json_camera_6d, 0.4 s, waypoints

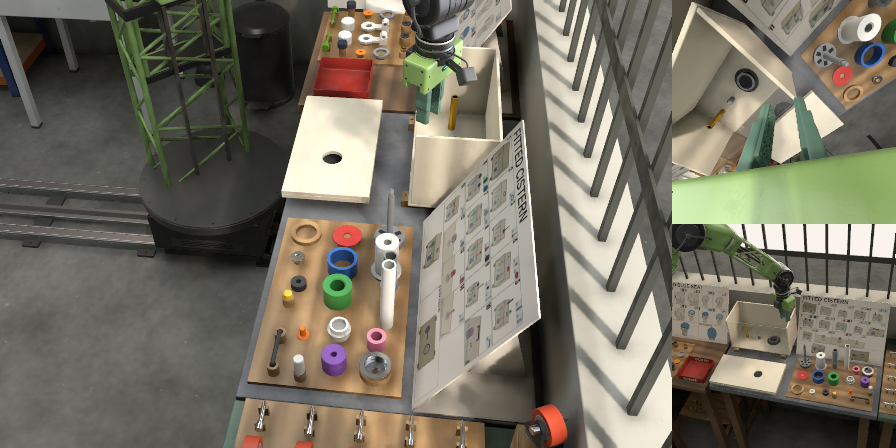R 164 -189 1289, 2 71 71, -63 56 -54, 26. Base. Camera 1819, -2 -70 -71
{"arm": {"position": [0.164, -0.189, 1.289], "rotation": [0.779, 0.432, -0.454, -0.626, 0.562, -0.540], "gripper": 0.026}, "base": [0.000, 0.000, 0.000]}

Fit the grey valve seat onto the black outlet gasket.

{"arm": {"position": [0.126, -0.146, 1.261], "rotation": [0.971, 0.155, -0.184, -0.240, 0.691, -0.682], "gripper": 0.027}, "base": [0.000, 0.000, 0.000]}
